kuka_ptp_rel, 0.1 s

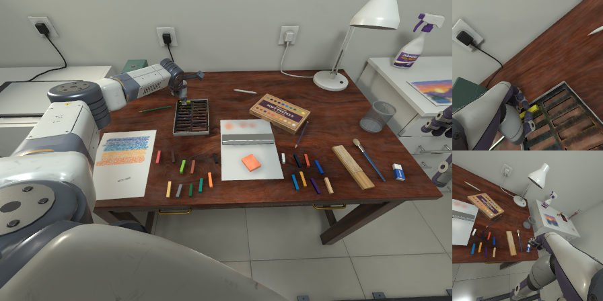R joints 111 53 -80 129 -99 94 -105, 450 -168 1080, 0 0 -100, 100 0 0, 96, tips 15 -12 123, 21 106 124, 4 106 125, -13 107 122, -28 104 102. L joints 68 54 -80 54 59 -50 46, 671 548 766, -4 -3 -100, -82 -57 5, 0, tips 18 -35 106, 19 -55 108, 7 -44 66, -10 -41 59, -21 -41 54. Torso joints 619. Base. Camera 117 36 1325, 55 30 -78, 47 -88 0

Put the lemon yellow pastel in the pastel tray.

R: PTP_REL {A1 -0.08, A2 -0.03, A3 -0.06, A4 -0.14, A5 -0.07, A6 -0.07, A7 -0.10}
L: PTP_REL {A1 -1.04, A2 1.13, A3 -0.30, A4 2.75, A5 -4.45, A6 1.68, A7 4.83}
